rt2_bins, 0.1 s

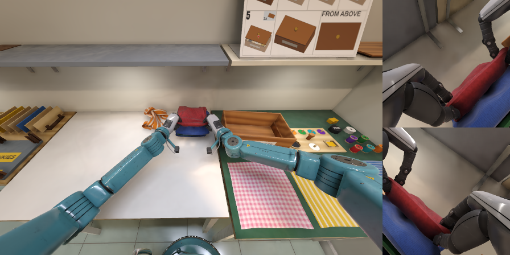R 645 -78 872, 68 24 -69, 65 24 72, 3, tips 16 35 125, 22 52 126, 3 52 126. L 649 63 874, 68 -24 -69, -65 23 -72, 3, tips 16 -33 125, 22 -51 126, 2 -49 126. Base. Head 0 46. Camera 159 0 1338, 70 0 -72, 0 -100 0

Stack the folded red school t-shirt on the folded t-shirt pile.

0 127 128 127 128 128 128 255 128 128 128 128 128 128 128 128 128 128 128 127 129 129 129 255 128 128 128 128 128 128 128 128 128 128 128 128 128 128
